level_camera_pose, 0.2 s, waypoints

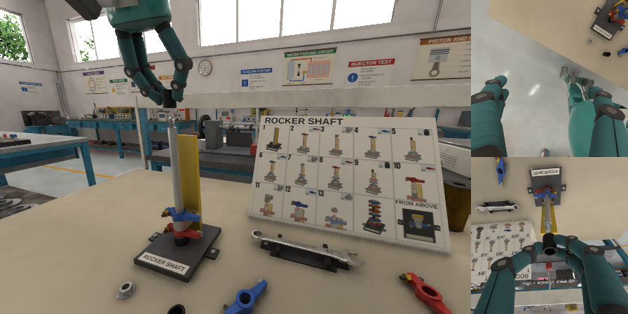R -115 -28 319, 13 91 39, -94 -1 34, 14, tips 0 -17 145, 12 14 147, -12 14 146. L -366 -60 102, -1 100 0, 100 1 7, 126, tips 0 75 145, 12 -74 147, -12 -74 147. Base. Head 5 15. Camera 283, 0 26 97, 100 0 0
R471493330513591539406499534014t500500500i500500500m500500500 L409485275499600500600501507126t500500500i500500500m500500500 B500500500 E500500

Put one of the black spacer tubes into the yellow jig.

R471496329513592538406499534000t500511496i500487495m500494498
